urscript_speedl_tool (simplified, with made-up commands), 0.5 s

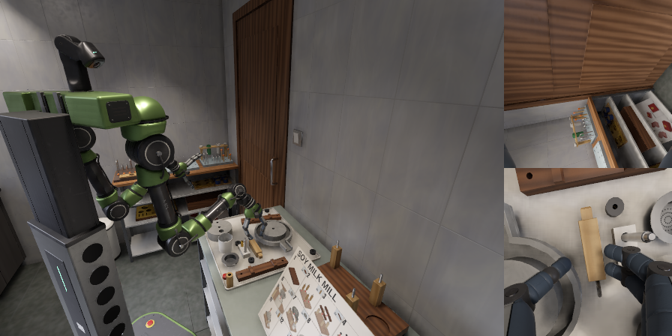R 12 713 956, 10 95 -29, -95 0 -31, 37, tips 0 -28 146, 12 26 147, -12 26 147. L -333 524 1323, 68 33 66, -26 94 -20, 126, tips 0 103 127, 12 -102 129, -12 -102 129. Base. Camera 805, 0 36 93, 100 1 0

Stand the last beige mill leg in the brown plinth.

right: speedl(in_tool([-0.003, 0.009, 0.075, -0.02, 0.00, 0.01]), a=5)
right: rq_move(179)
right: set_thumb([0.000, 0.000, 0.000])
right: set_index([0.000, 0.000, 0.000])
right: set_middle([0.000, 0.000, 0.000])
left: speedl(in_tool([0.000, 0.000, 0.000, 0.00, 0.00, 0.00]), a=5)
left: rq_move(0)
left: set_thumb([0.000, 0.000, 0.000])
left: set_index([0.000, 0.000, 0.000])
left: set_middle([0.000, 0.000, 0.000])
set_base([0.000, 0.000, 0.000])
